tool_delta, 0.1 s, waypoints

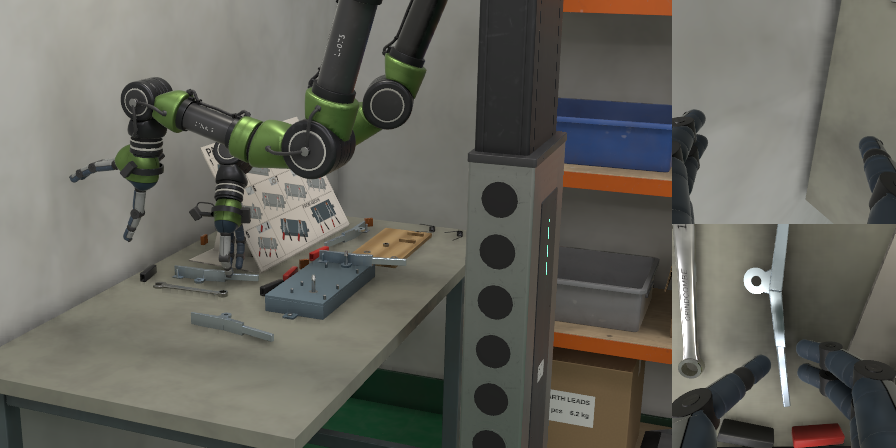R -221 714 2138, 2 99 10, 16 -10 98, 22, tips 0 -20 146, 12 19 147, -12 19 146. L -438 527 1947, -65 71 28, 65 71 -29, 126, tips 0 75 145, 12 -74 147, -12 -74 147. Base. Camera 1549, 0 28 96, 100 0 0

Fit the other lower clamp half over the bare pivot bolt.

R500498514500500500501t500500500i500500500m500500500 L500500500 B500500500
